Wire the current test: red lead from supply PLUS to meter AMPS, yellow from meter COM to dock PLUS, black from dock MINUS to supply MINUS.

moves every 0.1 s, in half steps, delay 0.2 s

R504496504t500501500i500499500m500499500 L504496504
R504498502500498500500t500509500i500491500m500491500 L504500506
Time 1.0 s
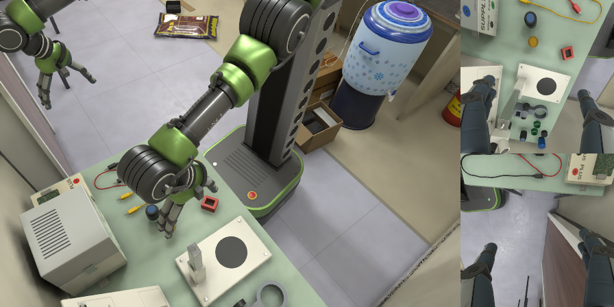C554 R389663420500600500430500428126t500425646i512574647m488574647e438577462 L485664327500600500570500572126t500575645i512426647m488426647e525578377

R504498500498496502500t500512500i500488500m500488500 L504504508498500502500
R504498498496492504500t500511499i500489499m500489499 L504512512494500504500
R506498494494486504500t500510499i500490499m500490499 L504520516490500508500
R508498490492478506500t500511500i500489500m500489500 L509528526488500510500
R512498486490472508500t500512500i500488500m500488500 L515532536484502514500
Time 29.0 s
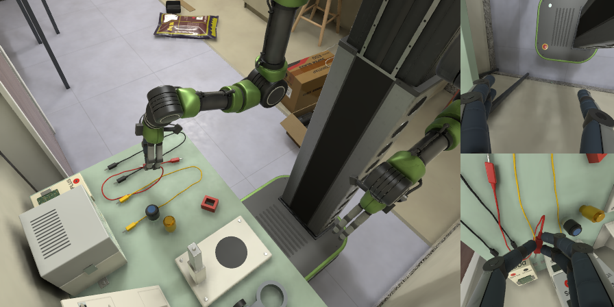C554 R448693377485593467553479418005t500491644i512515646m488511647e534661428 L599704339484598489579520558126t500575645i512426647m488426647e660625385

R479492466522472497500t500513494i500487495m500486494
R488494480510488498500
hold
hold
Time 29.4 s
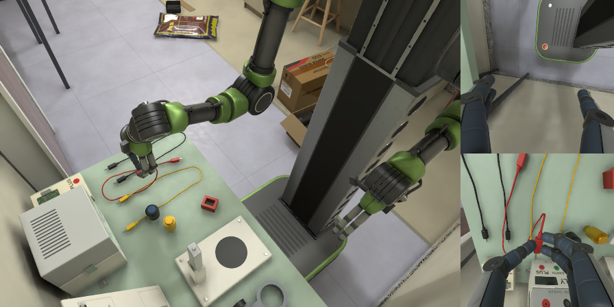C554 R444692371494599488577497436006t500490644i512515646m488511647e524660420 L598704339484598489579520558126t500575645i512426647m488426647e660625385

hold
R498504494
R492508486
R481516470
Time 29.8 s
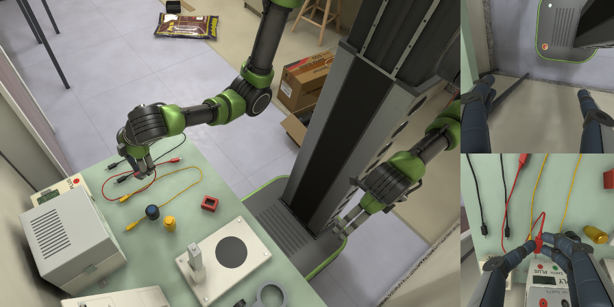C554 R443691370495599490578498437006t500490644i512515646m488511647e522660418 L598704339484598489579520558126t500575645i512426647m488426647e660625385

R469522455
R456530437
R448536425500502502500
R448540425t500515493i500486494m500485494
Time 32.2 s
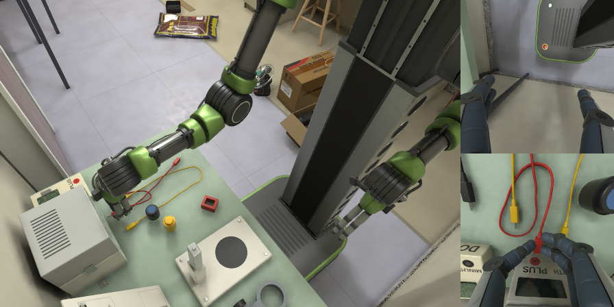C554 R427709347494599490577498437006t500490644i512515646m488511647e506652401 L598704339484598489579520558126t500575645i512426647m488426647e660625385

R490498492
R492498494
R490498494
R490498494
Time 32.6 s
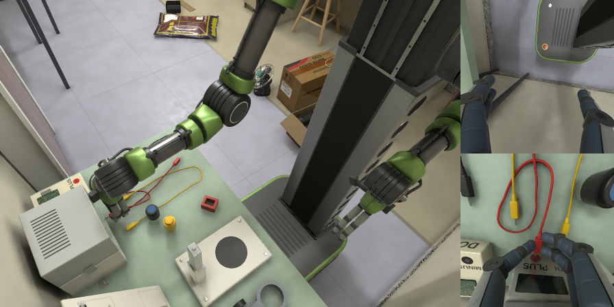C554 R426709346494599490577498437006t500490644i512515646m488511647e505651400 L598704339484598489579520558126t500575645i512426647m488426647e660625385

R488498492t500516492
R488498492t500518491i500485493m500484493
R486498490t500520490i500483492m500482492
R486498490t500520489i500482492
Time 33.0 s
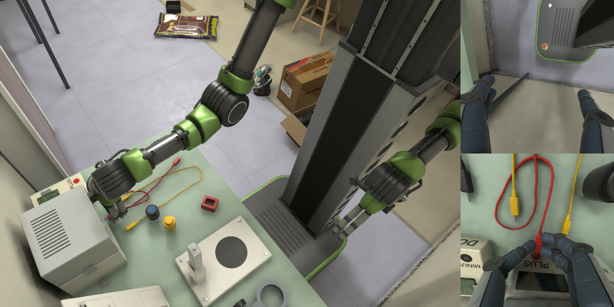C554 R425709345495599491577498437006t500490644i512515646m488511647e503650399 L599704339484598489579520558126t500575645i512426647m488426647e660625385

R484498490t500520490
R482498488t500519490i500481492m500481491
R480498486
R478498483t500519490i500482493m500480491
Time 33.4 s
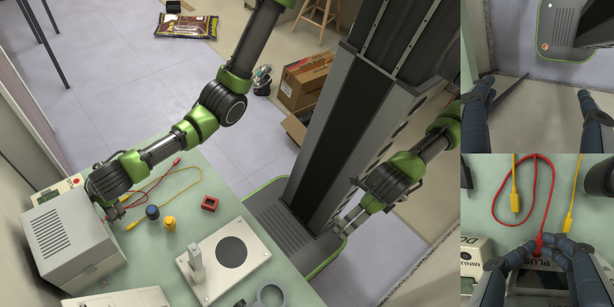C554 R424709344495599491577498437006t500491644i512515646m488511647e502649397 L599704339484598489579520558126t500575645i512426647m488426647e660625385

R480500484
R498502500500500500500
R498500500
R498500498500500500500
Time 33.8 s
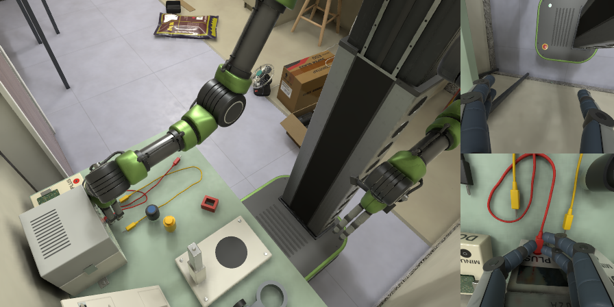C554 R422709344495599491577498437006t500491643i512516646m488512647e501648396 L599704339484598489579520558126t500575645i512426647m488426647e661625385

hold
hold
hold
R500498500498500502500
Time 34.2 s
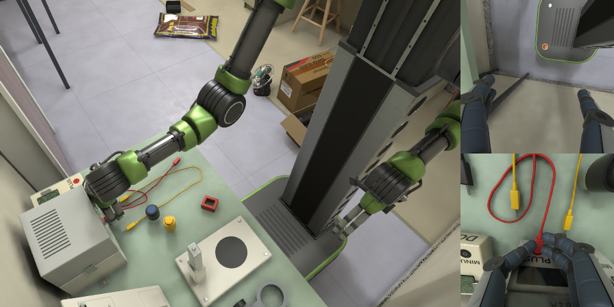C554 R423709344495599491577498437006t500491644i512516646m488512647e501648397 L598704339484598489579520558126t500575645i512426647m488426647e660625385

R504498504
hold
Rt500517491i500485494m500482491
Rt500513494i500488496m500485494
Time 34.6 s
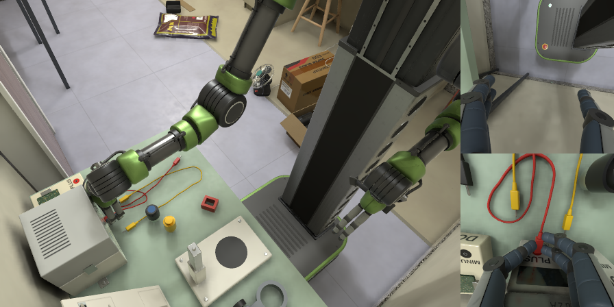C554 R423709344495599490577498437005t500491644i512515646m488512647e502649397 L598704339484598489579520558126t500575645i512426647m488426647e660625385

R504500502
Rt500515493i500487495m500484493
Rt500517492i500485495m500482492
R504500504t500509496i500493497m500491496
Rt500499500i500500501m500500501
Rt500498500i500502500m500502500
R504500504t500498500i500503500m500503500
Rt500497500i500504499m500503499
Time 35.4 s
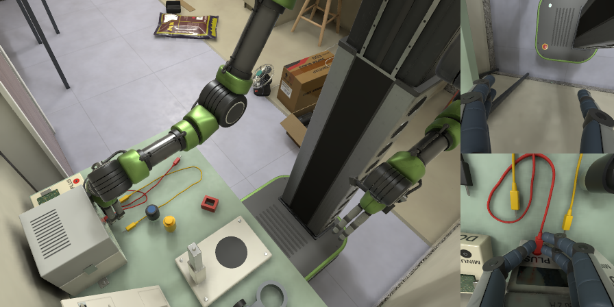C554 R423709344494599490577498437007t500490644i512516646m488512648e502649398 L598704339484598489579520558126t500575645i512426647m488426647e660625385

Rt500493500i500505500m500508499
Rt500493501i500502500m500506499
Rt500494501
Rm500501500
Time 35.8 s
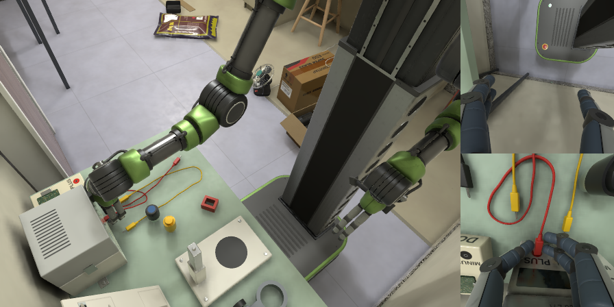C554 R423709344494599490577498437014t500487644i512519646m488515647e502649398 L598704339484598489579520558126t500575645i512426647m488426647e660625385

hold
R502498502
hold
R504498502
hold
R506496504
R512492510
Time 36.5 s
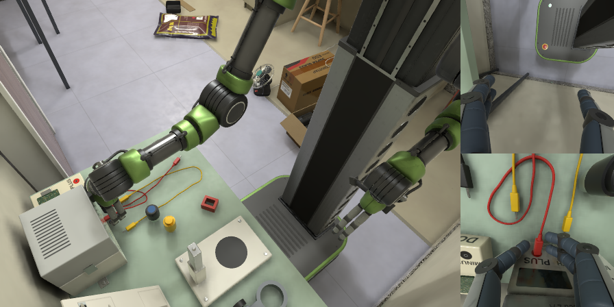C554 R423709344494599490577498437024t500480645i512520646m488521647e503649398 L598704339484598489579520558126t500575645i512426647m488426647e660625385

R516488514
R518484514
R514486512
R510492508
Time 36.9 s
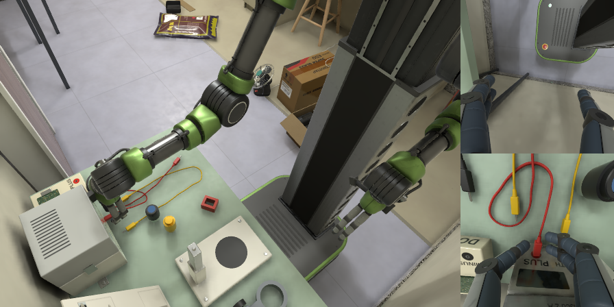C554 R425708345494599490577498437024t500480645i512520646m488521647e504650399 L598704339484598489579520558126t500575645i512426647m488426647e660625385

hold
hold
hold
hold
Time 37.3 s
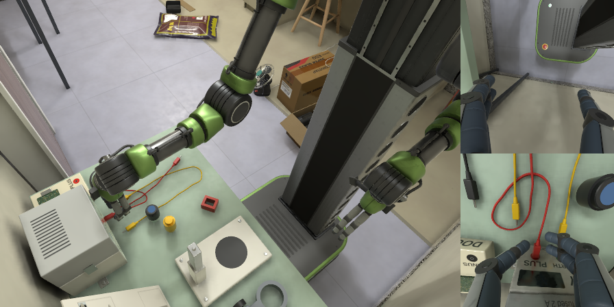C554 R427707347494599490577498437024t500480645i512520646m488521647e506652401 L598704339484598489579520558126t500575645i512426647m488426647e660625385

R500496500
R500488500e500490500 L502490502e500490500
R502474500e500476500 L502476502e500476500
R502456502e500460500 L502456502e500460500
R502440502e500450500 L500442500e500450500
R502436502e500446500 L500436500e500444500
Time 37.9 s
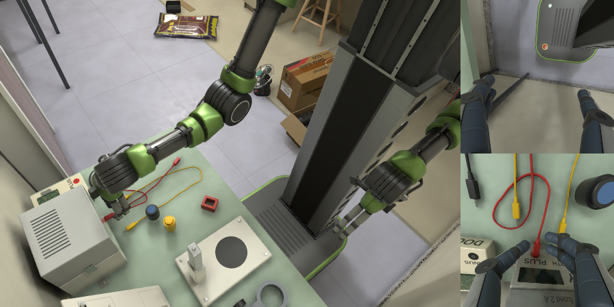C554 R427705347494599490577498437024t500480645i512520646m488521647e506650401 L598702339484598489579520558126t500575645i512426647m488426647e661624385

R500436502e500444500 L500438500e500444500
R500444500e500444500 L502444502e500444500
R500446500e500446500 L502446502e500446500
R502450500e500448500 L502452502e500448500
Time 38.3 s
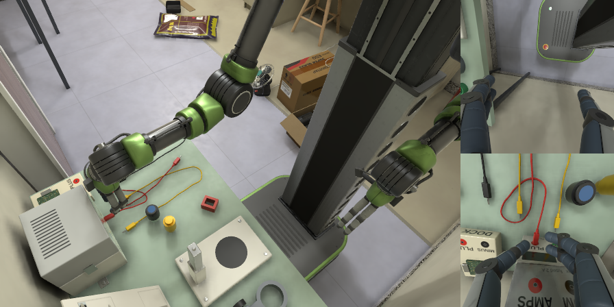C554 R427695347494599490577498437024t500480645i512520646m488521647e506641401 L598692339484598489579520558126t500575645i512426647m488426647e661615385

R502460502e500450500 L502462502e498452498
hold
L500490500
hold
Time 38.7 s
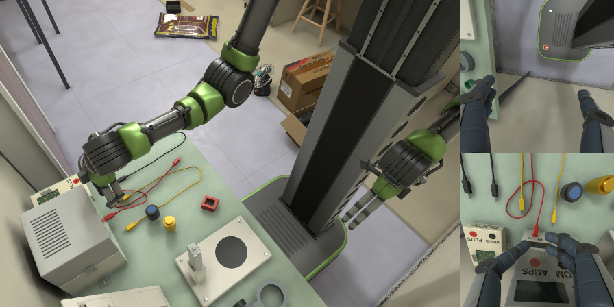C554 R427686347494599490577498437024t500480645i512520646m488521647e506632401 L598683339484598489579520558126t500575645i512426647m488426647e661606385

hold
hold
hold
R506500508
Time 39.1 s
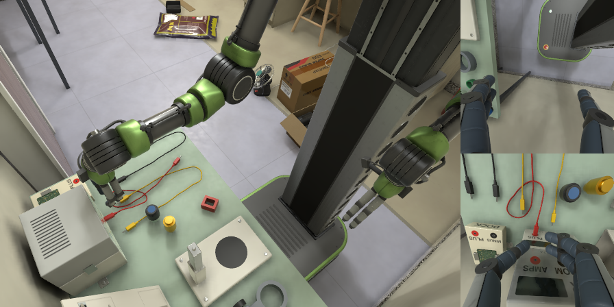C554 R427686347494599490577498437024t500480645i512520646m488521647e506630401 L598682339484598489579520558126t500575645i512426647m488426647e660604385

R514504518500502500500 L502500502
R527510537494508500500
R539518553486516500500
R543520561470536501500
R543520559456558499500
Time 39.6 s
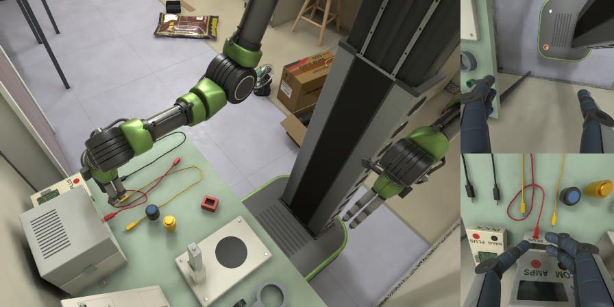C554 R428686348494599490577498436024t500480645i512520646m488521647e508632403 L598682339484598489579520558126t500575645i512426647m488426647e660604385

R537516553448574497500
R531514545448582495500
R527512537450584491500
R527512535454586489500
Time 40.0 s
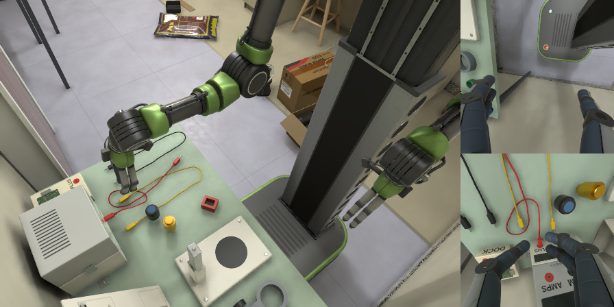C554 R436690358489595470555481419024t500480645i512520646m488521647e518637415 L598682339484598489579520558126t500575645i512426647m488426647e660604385

R527512533456588485500
R527512533460588483500
R527512531464590481500
R527512531467590479500
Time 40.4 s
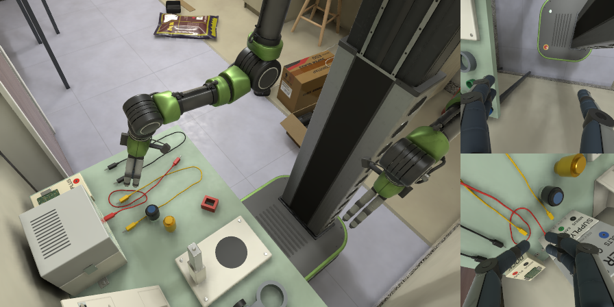C554 R440692364474585454509454411024t500480645i512520646m488521647e527640423 L598682339484598489579520558126t500575645i512426647m488426647e660604385

R525512531471592475500
R525512533475592473500
R525510531479592468500
R527512531483592466500
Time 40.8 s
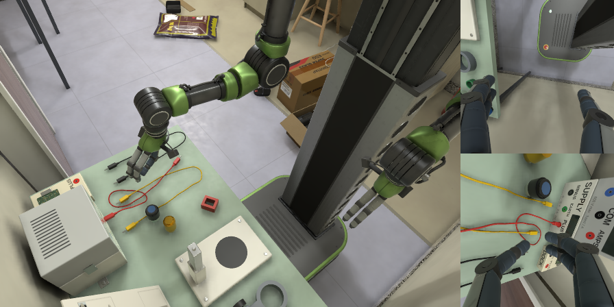C554 R444694370459579455459440431024t500480645i512520646m488521647e533640428 L599682339484598489579520558126t500575645i512426647m488426647e660604385

R525510531487590464500
R525512531491590460500
R523512531497588456500
R523512531501588452500
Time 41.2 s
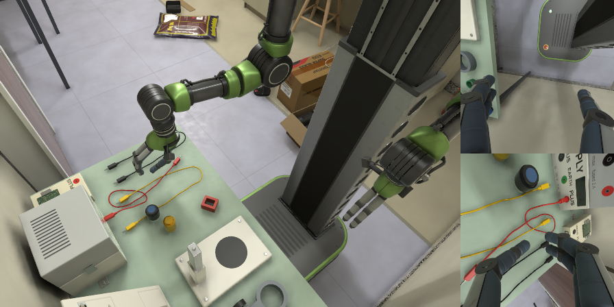C554 R448696375453583471421446471024t500480645i512520646m488521647e535640429 L599682339484598489579520558126t500575645i512426647m488426647e660604385

R523512533507584450500
R525514537511582446500t500499500
R531522545513580446500
R537530555513574450500
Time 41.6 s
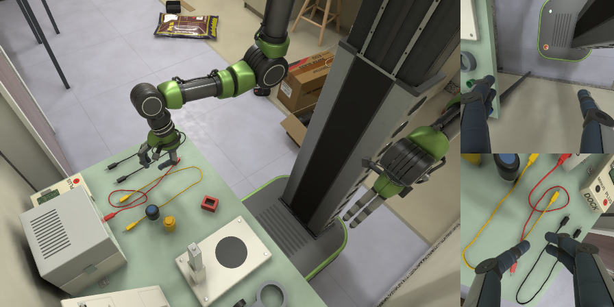C554 R452698380465593489407466512024t500480645i512520646m488520647e531640427 L599682339484598489579520558126t500575645i512426647m488426647e660604385

R541540559511552462500
R539546555509528476500
R531540543506510486500
R523530529
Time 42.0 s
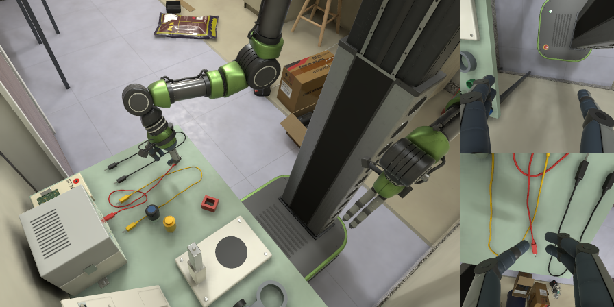C554 R458703390496600506417493555025t500479645i512520646m488520647e526640426 L598682339484598489579520558126t500575645i512426647m488426647e660604385

R512516516502498498500
R506508506
hold
R500500500500500500500
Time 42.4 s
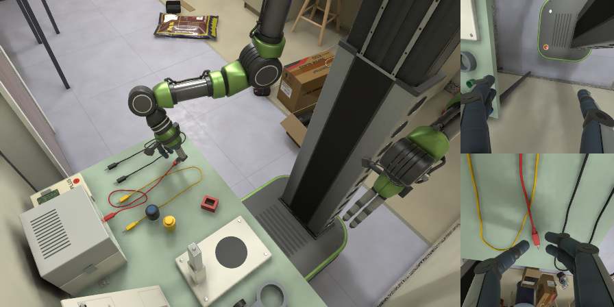C554 R463709396503600509419497558025t500479645i512520646m488520647e528640427 L599682339484598489579520558126t500575645i512426647m488426647e660604385

hold
hold
R502506500500498498500
R504512500500498496500
R504526500502498496500
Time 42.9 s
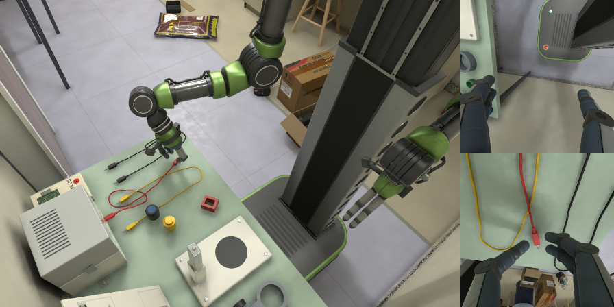C554 R463709396502600509419497558025t500479645i512520646m488520647e528640427 L598682339484598489579520558126t500575645i512426647m488426647e660604385

R504534500
R502534502
R500526500
hold
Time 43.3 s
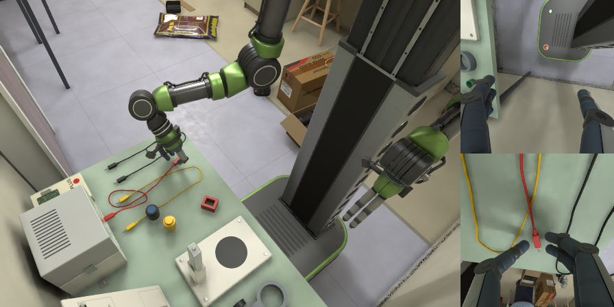C554 R464713396504599510418498557025t500479645i512520646m488520647e527640427 L598682339484598489579520558126t500575645i512426647m488426647e660604385

R500506500
hold
Rt500503501i500497501m500495500
Rt500504501i500496501m500494500
